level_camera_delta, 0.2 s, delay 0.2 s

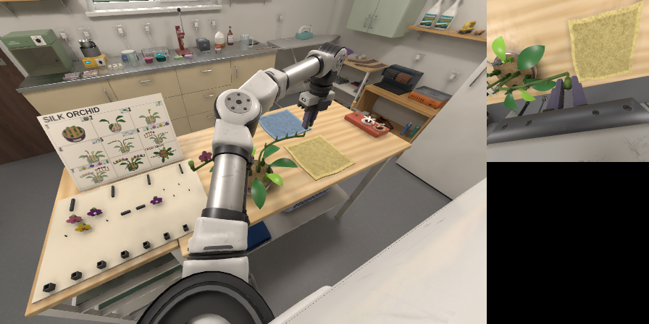R 241 382 573, -3 100 1, 90 2 45, 16. Base. Camera 605, 0 72 70, 100 0 0

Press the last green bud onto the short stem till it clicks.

R500510500500500500484 B500500500
